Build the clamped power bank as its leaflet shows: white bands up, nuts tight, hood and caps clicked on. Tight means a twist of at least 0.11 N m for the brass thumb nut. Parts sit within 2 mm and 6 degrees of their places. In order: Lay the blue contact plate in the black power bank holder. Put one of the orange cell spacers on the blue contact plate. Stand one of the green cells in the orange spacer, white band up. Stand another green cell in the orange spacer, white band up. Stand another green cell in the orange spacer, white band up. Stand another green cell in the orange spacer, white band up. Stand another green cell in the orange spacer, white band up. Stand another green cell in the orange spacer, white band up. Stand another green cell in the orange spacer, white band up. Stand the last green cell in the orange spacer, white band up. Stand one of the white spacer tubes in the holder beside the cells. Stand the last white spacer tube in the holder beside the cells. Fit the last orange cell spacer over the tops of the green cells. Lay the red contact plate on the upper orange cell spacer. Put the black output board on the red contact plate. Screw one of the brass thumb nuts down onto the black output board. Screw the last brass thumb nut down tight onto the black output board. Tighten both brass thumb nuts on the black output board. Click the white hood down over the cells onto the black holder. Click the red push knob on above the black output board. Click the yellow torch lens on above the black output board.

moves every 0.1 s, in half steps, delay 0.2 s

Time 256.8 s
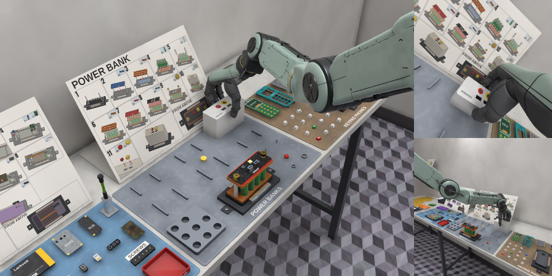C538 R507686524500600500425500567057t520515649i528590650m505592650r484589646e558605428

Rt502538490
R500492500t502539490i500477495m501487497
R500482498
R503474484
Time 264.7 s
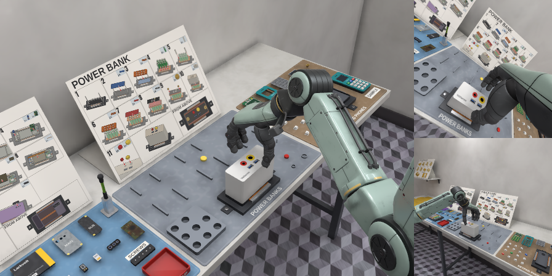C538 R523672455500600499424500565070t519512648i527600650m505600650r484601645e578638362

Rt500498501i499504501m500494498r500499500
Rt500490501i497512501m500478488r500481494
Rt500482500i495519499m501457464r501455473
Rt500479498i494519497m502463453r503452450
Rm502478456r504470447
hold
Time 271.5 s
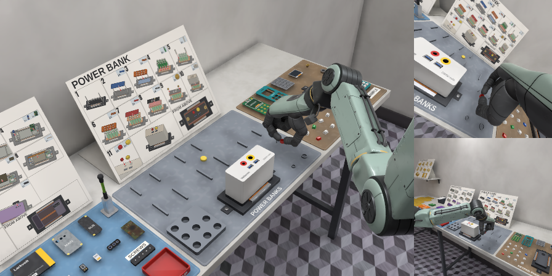C538 R543682478500600500425500566000t522541629i525568631m508553578r486550570e578636376

R433456434
R435460436
R439472441
R447488451
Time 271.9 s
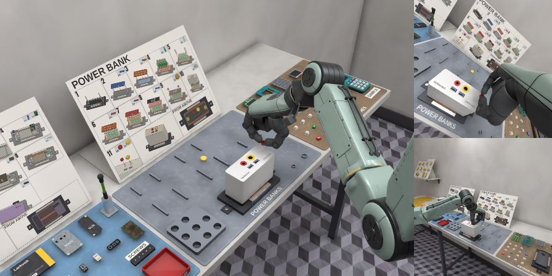C538 R529672464500600500425500566000t522541629i525568631m508554576r486551568e577637367

R468508468
R487520487
R498516498
hold
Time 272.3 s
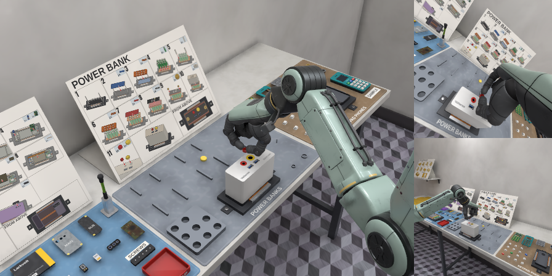C538 R519671455500600500425500566000t522541629i525568631m508554576r486551568e578638363

R500502500
hold
R500502500
R500512500
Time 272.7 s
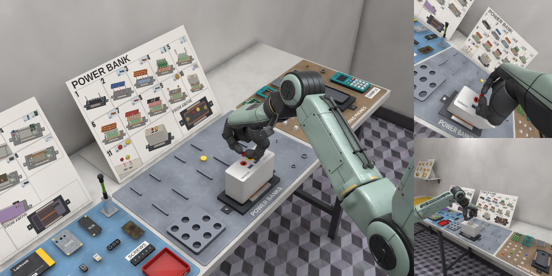C538 R519672455500600500425500566000t522541629i525568631m508554576r486551568e578638362

R500524500
R500526500
R500522500
R498514500
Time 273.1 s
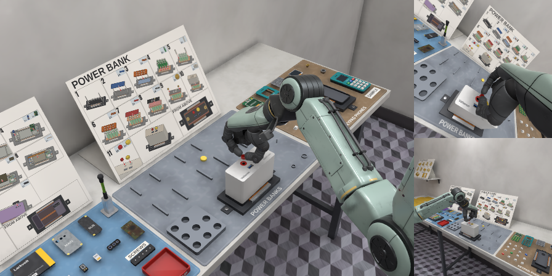C538 R519676455500600500425500566000t522541629i525568631m508554576r486551568e578638362

R500510500
R500508500
R500508500t502507497r500501499
R500512500i500493496
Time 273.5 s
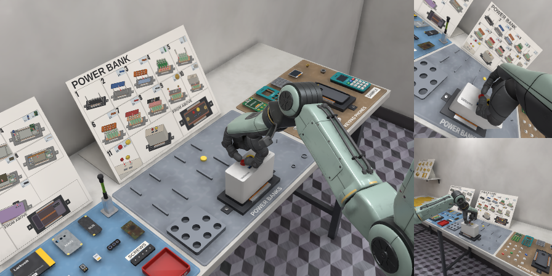C538 R519679455500600500425500566000t522541629i525568631m508554576r486551568e579638361

R500516500
R500516498t502509497i501492496
R500512498t502509497
R500508498
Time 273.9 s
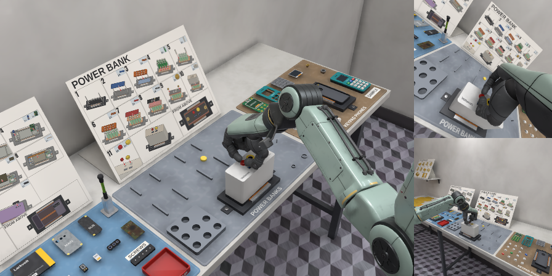C538 R519680455499600500425499566001t522541628i525567630m508554576r486552567e579638361

R500502498
R500496498
R500492498
Rt502508497i501493496
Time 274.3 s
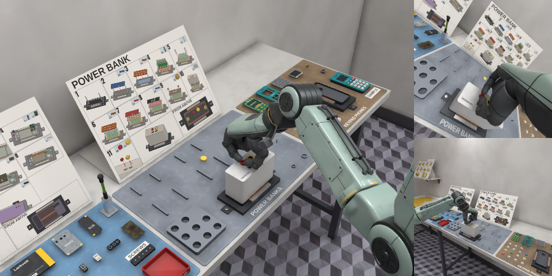C538 R519679455500600500425500566001t522541629i524568631m508554576r486552567e579638361

Rt502508496i502492495
Rt502509496i502491495
hold
Rt501506497i501493496
R498498500t500502499i500498499
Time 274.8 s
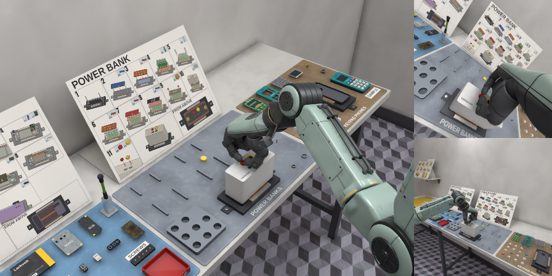C538 R519679455500600500425500566000t523542630i525568632m508554576r486552567e579638361

R498500500t500499500i500501500
hold
Rt500499500i500502500
R500500500t500498500i500502500
R500498500
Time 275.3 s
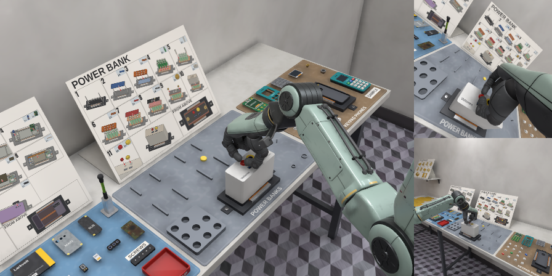C538 R519679455500600500425500566002t523541630i525569631m508554576r486552567e579638361

R500486502t500496500i499505500m500499503r500499503
R496476508t500493500i499508499m500499508r500499506
R481486525t500493499i499509499m500498509r500499506
R464502542t500496499m500499508r500499506
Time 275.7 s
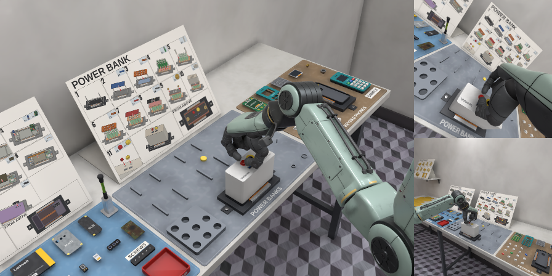C538 R519676456500600500425500566008t523537629i524574631m508553579r486551570e578638362

R451514557m500500506r500499506
R444520565r500498505
R442522569r500498504
R442524567m500500501
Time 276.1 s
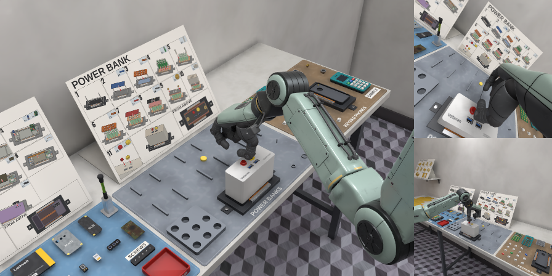C538 R510678466500600499425500566014t522533629i523580630m508552588r486550577e571636375

R444528563
R449534559
R462542544
R477546527
